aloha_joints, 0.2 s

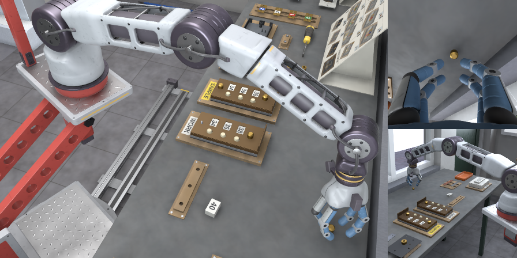R joints 74 72 42 -14 57 -32, 430 -799 47, -15 -21 -97, 81 -58 0, 30, tips 18 -23 146, 18 23 147, -18 23 147, -18 -23 146. Torso joints 459. Base. Camera -115 -864 830, 49 49 -72, 71 -70 1
[1.299, 1.264, 0.733, -0.236, 0.992, -0.562, 0.24, 0.018, -0.023, 0.146, 0.018, 0.023, 0.147, -0.018, 0.023, 0.147, -0.018, -0.023, 0.146, 0.459, 0.000, 0.000, 0.000]

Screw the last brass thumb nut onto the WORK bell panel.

[1.294, 1.286, 0.715, -0.237, 0.989, -0.556, 0.24, 0.018, -0.023, 0.146, 0.018, 0.023, 0.147, -0.018, 0.022, 0.146, -0.018, -0.022, 0.146, 0.459, 0.000, 0.000, 0.000]
